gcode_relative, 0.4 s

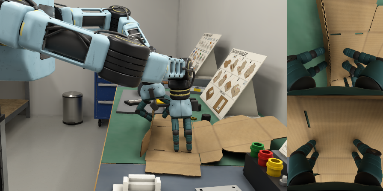R 519 -46 18, 11 -1 -99, 14 99 0, 91, tips 18 -54 131, 19 52 131, -19 54 132, -19 -54 132. L 463 85 40, 25 -4 -97, 95 -16 25, 37, tips 19 24 109, 19 -29 113, -19 -26 110, -19 24 109. Base. Camera 313 -927 357, 9 97 -22, 100 -8 4

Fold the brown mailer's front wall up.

T1 G91 G1 X0.0 Y0.0 Z0.0 A0.0 B0.0 C0.0 S98.2
T1 M100 (thumb) 1.1 -0.8 -0.2
T1 M100 (index) 0.0 2.1 -0.2
T2 G91 G1 X-19.9 Y3.2 Z-12.5 A-0.6 B-3.5 C0.2 S32.8
T2 M100 (index) 0.0 3.1 -3.3
T2 M100 (middle) 0.0 0.6 -0.2
